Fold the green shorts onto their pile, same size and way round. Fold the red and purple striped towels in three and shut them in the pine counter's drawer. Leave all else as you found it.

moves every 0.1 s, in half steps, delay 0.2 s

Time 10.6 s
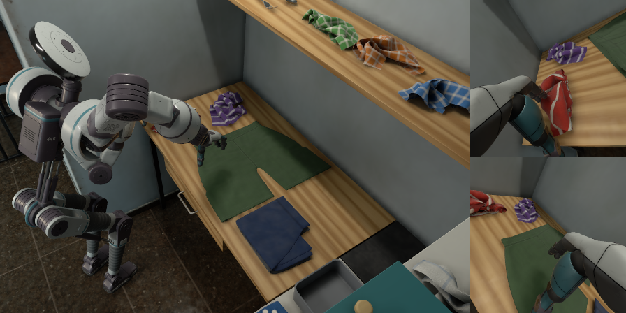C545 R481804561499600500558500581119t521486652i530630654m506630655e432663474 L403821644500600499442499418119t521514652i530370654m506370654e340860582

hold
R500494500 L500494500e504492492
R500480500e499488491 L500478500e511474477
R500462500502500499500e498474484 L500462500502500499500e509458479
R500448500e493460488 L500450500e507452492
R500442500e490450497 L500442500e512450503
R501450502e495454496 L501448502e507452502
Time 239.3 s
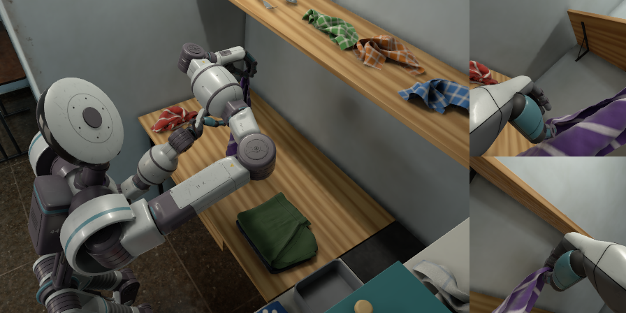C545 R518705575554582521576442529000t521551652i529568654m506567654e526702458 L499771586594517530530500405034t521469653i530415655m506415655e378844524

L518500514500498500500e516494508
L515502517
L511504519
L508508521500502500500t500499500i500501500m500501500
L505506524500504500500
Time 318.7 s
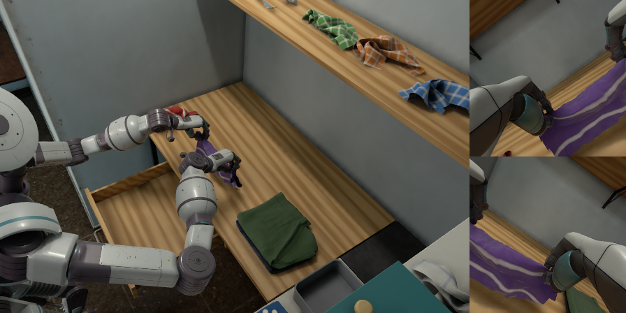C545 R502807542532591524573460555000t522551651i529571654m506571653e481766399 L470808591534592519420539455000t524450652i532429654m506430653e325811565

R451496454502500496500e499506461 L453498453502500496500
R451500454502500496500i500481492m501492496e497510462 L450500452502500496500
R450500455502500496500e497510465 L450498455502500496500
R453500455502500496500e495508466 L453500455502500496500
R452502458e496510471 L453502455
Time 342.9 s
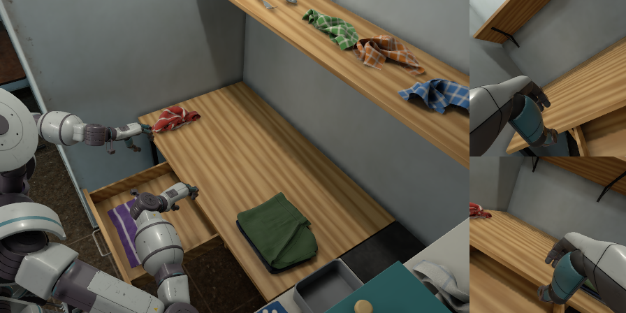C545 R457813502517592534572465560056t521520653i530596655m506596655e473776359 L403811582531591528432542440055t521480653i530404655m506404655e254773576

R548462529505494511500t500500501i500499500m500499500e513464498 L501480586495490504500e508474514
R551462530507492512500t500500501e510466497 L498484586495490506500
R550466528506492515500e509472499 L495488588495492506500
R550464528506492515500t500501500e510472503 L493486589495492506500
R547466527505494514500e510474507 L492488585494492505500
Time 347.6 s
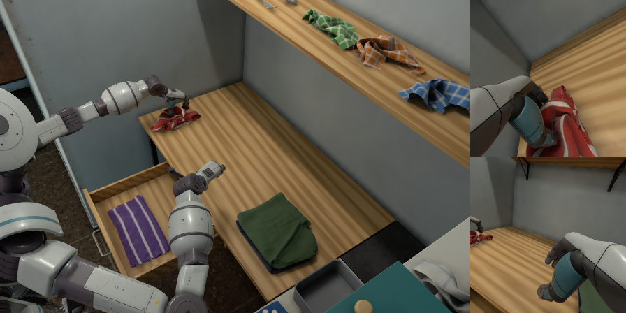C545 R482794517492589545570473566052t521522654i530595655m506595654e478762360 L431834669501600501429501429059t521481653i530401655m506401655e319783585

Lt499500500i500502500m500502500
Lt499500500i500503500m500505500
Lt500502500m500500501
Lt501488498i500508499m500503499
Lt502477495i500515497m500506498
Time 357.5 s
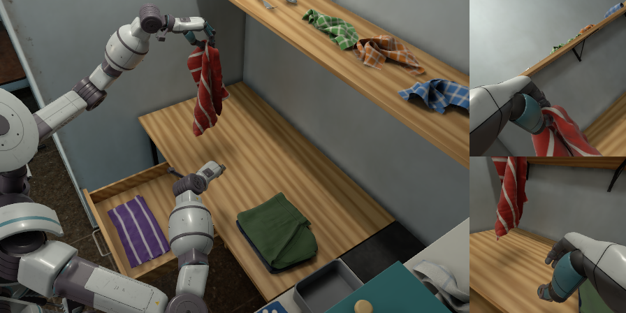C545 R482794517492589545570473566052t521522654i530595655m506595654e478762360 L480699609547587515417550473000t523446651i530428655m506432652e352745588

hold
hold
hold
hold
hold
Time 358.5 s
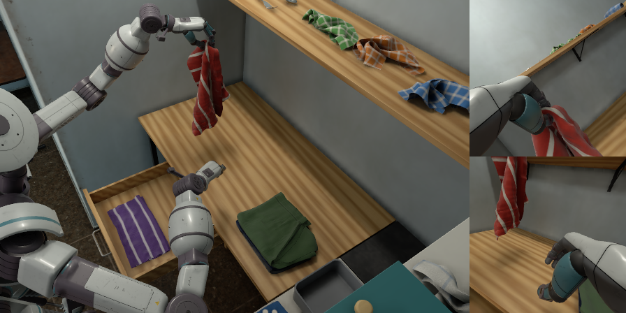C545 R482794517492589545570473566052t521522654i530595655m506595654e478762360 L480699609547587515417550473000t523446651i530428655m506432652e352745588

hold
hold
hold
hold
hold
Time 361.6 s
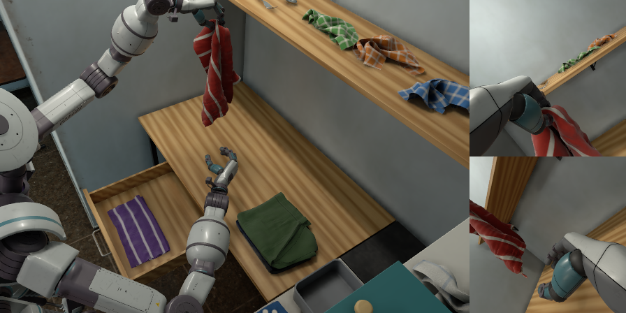C545 R489781539449509585585492552047t521524654i530592655m506592654e473782368 L490669594544587524424550459000t523446651i530428655m506432652e372720579

R501496529526506518500e469562542 L513480483500496500500
R502492530526506518500e473552547 L510474483502494499500
R499496533524506520500e474550549 L511482485500494500500
R499496533523506518500e472548550 L509482486500496500500
R500494527521504515500 L508484487500496500500
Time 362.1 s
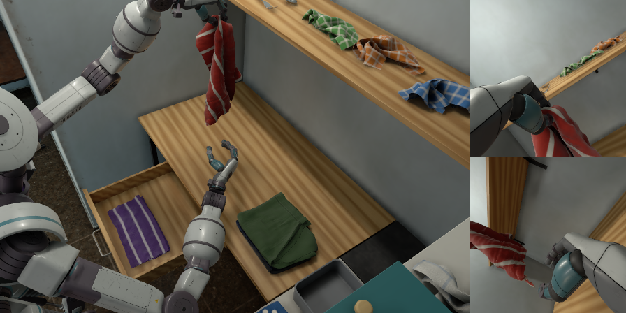C545 R490777547454478586589496546047t521524654i530592655m506592654e467795378 L493662589543587526426550455000t523446651i530428655m506432652e376715575

R500496520514504512500 L506490491
R501496512508502507500
L500496497
hold
hold
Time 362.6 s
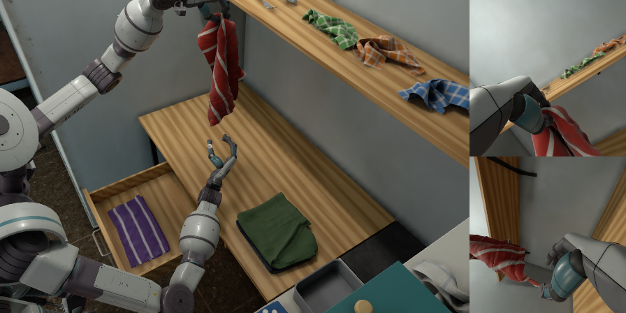C545 R490776554461460583590500543047t521524654i530592655m506592654e462803388 L495659586542587527427550452000t523446651i530428655m506432652e378711573

hold
R498500501
hold
hold
hold
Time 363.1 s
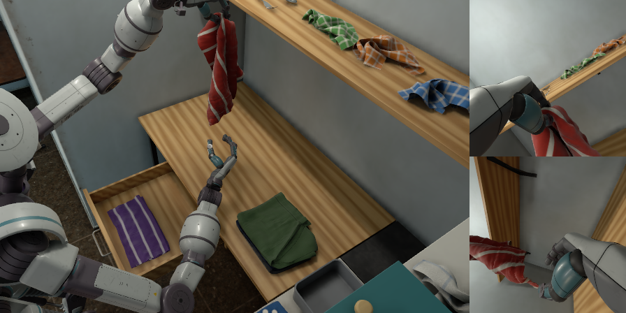C545 R490775554461460583590500543047t521524654i530592655m506592654e462803388 L495659586542587527427550453000t523446651i530428655m506432652e379711573

hold
hold
hold
hold
hold
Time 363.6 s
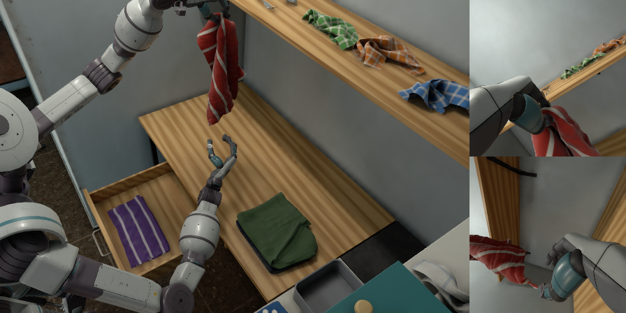C545 R490775554461460583590500543047t521524654i530592655m506592654e462803388 L495659586542587527427550453000t523446651i530428655m506432652e378711573

hold
hold
hold
hold
hold
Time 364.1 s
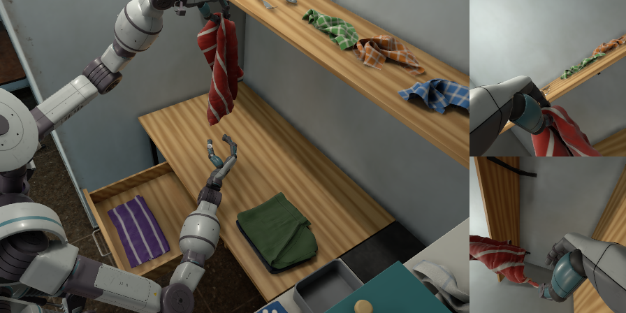C545 R490775554461460583590500543047t521524654i530592655m506592654e462803388 L495659586542587527427550453000t523446651i530428655m506432652e378711573

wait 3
Rt500501500
R496496505
R492492513t500507499i500496500m500498500
R486490522t500502500i500499500m500499500
R483488527t500504500i500498500m500499500
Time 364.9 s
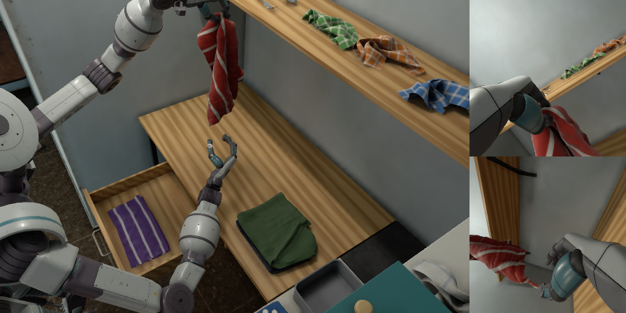C545 R490775554461460583590500543047t522525654i530592655m506592654e462803389 L495659586542587527427550453000t523446651i530428655m506432652e378711573

R483486527t500498500m500498500
R483484527t500501500i500498500
R483486527t500504500i500495500m500495500
R484486529m500495500
R486484528i500496500m500495500
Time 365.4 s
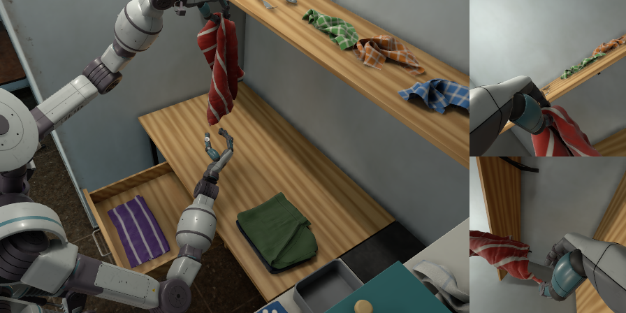C545 R486772561461460583590500543041t522528653i530589655m506590654e458808396 L495659586542587527427550453000t523446651i530428655m506432652e378711573

R488484528500502500500t500503500m500499500e470526537
R488484528t500511497i500493498m500497499e465528540
R486486528t500502500i500498500m500499500e460532544
R488488524t500497500i500501500e453536544
R493492518i500503501e452534540
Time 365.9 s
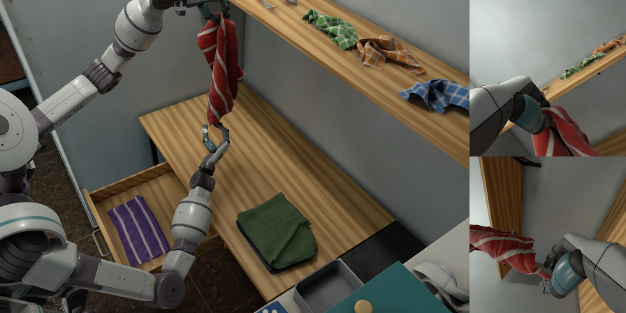C545 R482767569461460583591500542027t522536653i530582654m506584654e451814406 L495659586542587527427550453000t523446651i530428655m506432652e378711573

R499496508e470520524
Re489508508
hold
hold
hold
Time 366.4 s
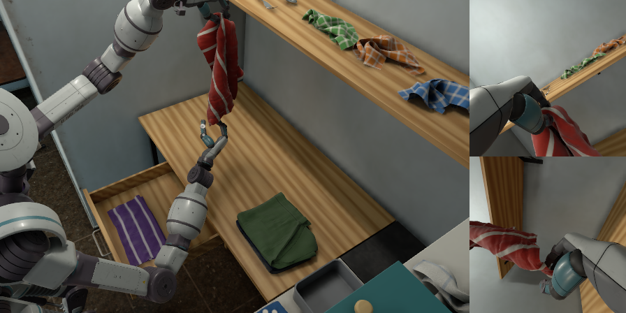C545 R480765572461460583591500542030t522533653i530583655m506583654e443820413 L495659586542587527427550453000t523446651i530428655m506432652e378711573

hold
hold
hold
hold
Rt500503500i500497500m500497500
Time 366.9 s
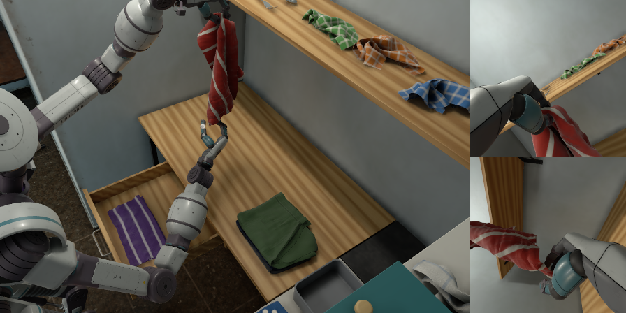C545 R480765572461460583591500542030t522533653i530583655m506583654e443820413 L495659586542587527427550453000t523446651i530428655m506432652e378711573

Rt500502500i500499500m500499500
Rt501511498i500493498m500497499
Rt500501500i500498500m500498500
Rt500502500i500498500m500499500
Rt500511497i500493498m500496499
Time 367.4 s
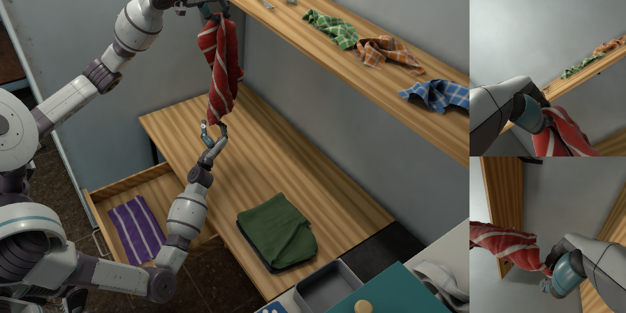C545 R480765572461460583591500542024t522537652i530580654m506581654e443820413 L495659586542587527427550453000t523446651i530428655m506432652e378711573

Rt499499501i500500501m500499500
Rt500504499i500497499m500498499
Rt499493502i500504501m500501501
Rt500499501i500499501m500497501
Rt500500501i500499501
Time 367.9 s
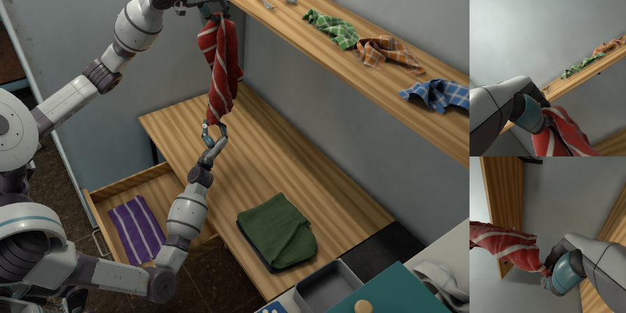C545 R480765572461460583591500542015t522542652i530576654m506578654e443820413 L495659586542587527427550453000t523446651i530428655m506432652e378711573

Rt501504500i500498500m500499500
Rt501515496i500491497m500496498
Rt499500500i500499500m500499500
Rt500504499i500496499m500497499
Rt499493502i500503501m500501501
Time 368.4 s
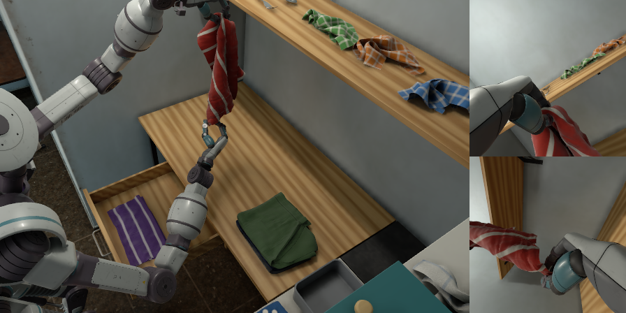C545 R480765572461460583591500542012t522543653i529575654m506576654e443820413 L495659586542587527427550453000t523446651i530428655m506432652e378711573

Rt500499502i500499501m500497501
Rt500500501i500499501m500497501
Rt500504500i500496500m500495500
Rt500505500i500495500m500494500
Ri500495500m500495500
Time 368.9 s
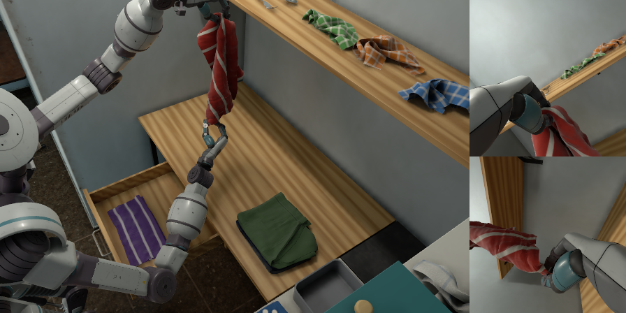C545 R480765572461460583591500542006t521545653i529571655m506572655e443820413 L495659586542587527427550453000t523446651i530428655m506432652e378711573

Rt500504500i500495500m500495500
Rt500505500i500494500m500494500
Rt500506500i500493499
Rt501510497i500492497m500497498
Rt502524492i499483494m500493496
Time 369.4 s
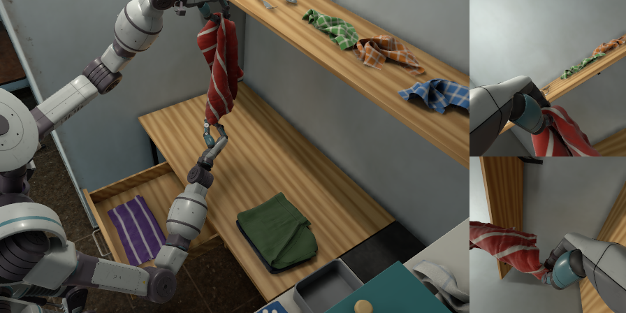C545 R480765572461460583591500542000t521548654i530567656m506564655e443820413 L495659586542587527427550453000t523446651i530428655m506432652e378711573

Rt504534486i499476490m501489494
Rt503535485i498475489
hold
hold
Rm500491495
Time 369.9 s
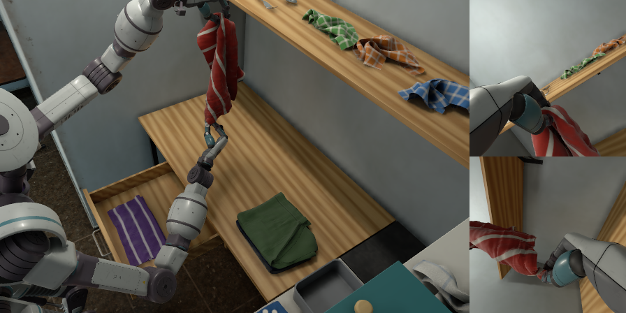C545 R480765572461460583591500542000t522550654i529565656m507561654e443820413 L495659586542587527427550453000t523446651i530428655m506432652e378711573

Rt503534485
hold
hold
hold
hold
